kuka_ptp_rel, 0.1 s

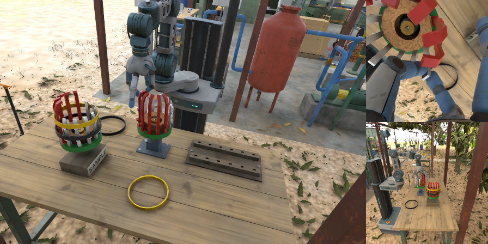R joints 32 -36 -11 116 1 75 85, 471 -74 280, 0 0 -100, 14 -99 0, 2, tips 0 -11 157, 98 0 155, 0 10 157, -97 0 156. Torso joints 565. Base. Camera 1211 314 714, -80 -21 -56, -32 94 10

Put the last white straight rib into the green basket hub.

PTP_REL {A1 -0.10, A2 -0.02, A3 0.04, A4 0.06, A5 0.25, A6 0.01, A7 0.09}
GRIP(0.0)
